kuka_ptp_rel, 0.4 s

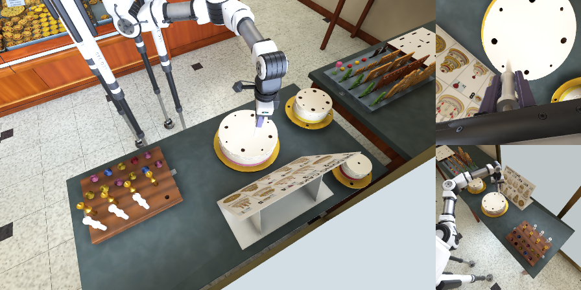R joints -45 99 92 73 80 91 109, 849 89 247, -2 0 -100, -69 73 1, 22. Torso joints 687. Base. Camera 1110 -323 825, -42 35 -84, 68 73 -3

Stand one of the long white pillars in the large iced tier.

PTP_REL {A1 -0.76, A2 -2.63, A3 2.04, A4 -8.40, A5 2.02, A6 -1.50, A7 7.69}
GRIP(12.9)
